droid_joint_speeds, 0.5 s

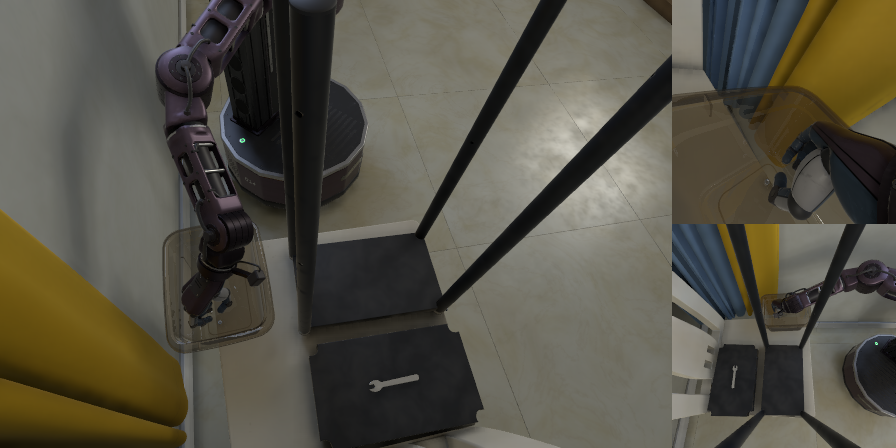R joints 47 82 -71 56 61 -57 100, 342 -704 502, 18 0 -98, -29 -96 -5, 5, tips 14 26 90, 15 52 92, 5 37 62, -8 34 55, -18 33 50. Torso joints 304. Camera 602 -785 1234, -22 45 -86, 83 55 8

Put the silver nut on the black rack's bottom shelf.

[-0.13, -0.17, -0.03, -0.22, 0.02, 0.18, 0.03, 0.93, 0.000, 0.000, 0.000, 0.000, 0.000, 0.000, 0.000, 0.000, 0.000, 0.000, 0.000, 0.000, 0.000, 0.000, 0.000, 0.000]
